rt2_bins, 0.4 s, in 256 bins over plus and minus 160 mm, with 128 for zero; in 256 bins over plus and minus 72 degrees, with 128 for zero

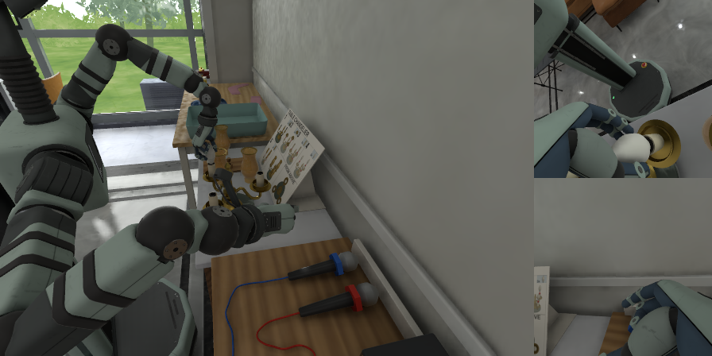R 458 -419 287, 41 72 -57, 87 -49 1, 47, tips 12 -1 104, 12 79 105, 5 37 62, -9 34 55. L 458 48 205, 38 3 -92, 92 10 38, 33, tips 12 -15 105, 21 -61 106, 5 -61 105, -8 -36 46. Base. Camera 229 -776 648, 42 72 -55, 87 -49 1

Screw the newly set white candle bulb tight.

0 128 128 128 128 128 128 108 128 128 128 128 128 128 128 128 128 128 128 128 128 127 128 128 128 152 133 128 131 128 128 125 128 128 125 128 128 128 128 128 128 128
